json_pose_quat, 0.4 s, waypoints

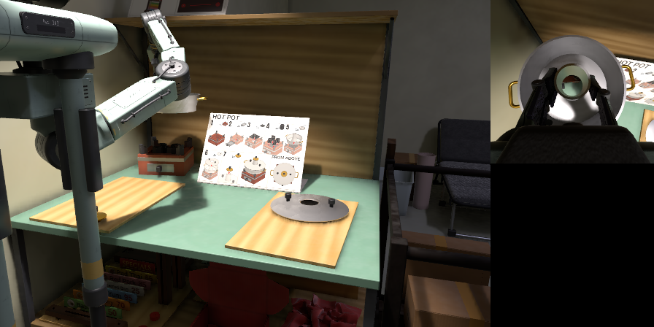R 895 33 1168, 56 6 -83, 10 -99 -1, 50. Base. Camera -589 -667 1242, 94 24 -25, 25 -97 1
{"arm": {"position": [0.895, 0.033, 1.168], "rotation": [0.019, -0.955, -0.049, -0.292], "gripper": 0.050}, "base": [0.000, 0.000, 0.000]}

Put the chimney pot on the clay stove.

{"arm": {"position": [0.968, 0.072, 1.148], "rotation": [0.001, -0.954, 0.008, -0.298], "gripper": 0.039}, "base": [-0.001, 0.000, 0.000]}
